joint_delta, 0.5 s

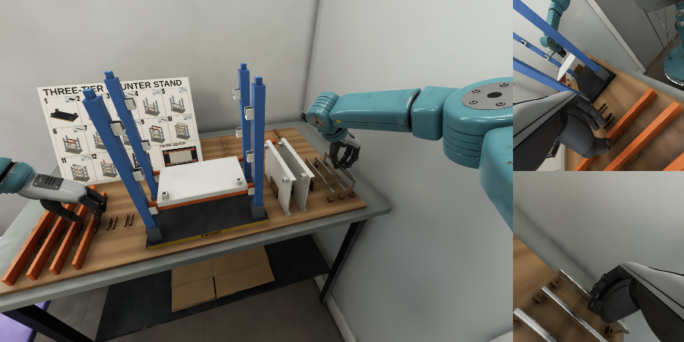R joints 116 34 -124 64 -101 88 -62, 630 -417 889, 0 0 -100, 1 -100 0, 1, tips 18 41 122, 24 57 124, 6 57 123. L joints 92 41 -77 55 116 -77 -84, 629 281 879, 14 0 -99, 0 100 0, 26, tips 15 -26 125, 21 -67 126, 4 -67 125. Torso joints 214. Base. Head -16 38. Camera 192 -24 1280, 76 -22 -61, -27 -96 0

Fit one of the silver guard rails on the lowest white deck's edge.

R651551476746469576548499t502521490i497488495m499490494 L502502500503500499502499t500500500i500500500m500501500 T499 B500500500
